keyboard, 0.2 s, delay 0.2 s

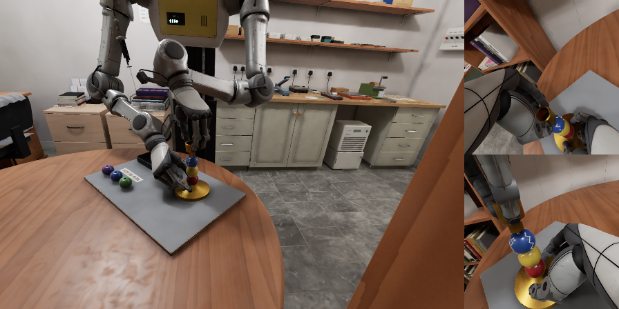R -103 349 527, 75 66 -4, -8 3 -100, 27, tips 14 20 134, 17 80 136, 7 47 78, -11 44 70. L -96 226 527, 0 100 0, -73 -1 69, 21, tips 15 -32 134, 25 -70 135, 7 -67 135, -11 -47 61. Base. Camera 392, 3 43 90, 100 -6 0

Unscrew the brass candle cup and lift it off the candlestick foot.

R> x2 L> x15 thumb -1 6 2 index 0 -1 0 middle -1 -2 1 ring 0 0 -1
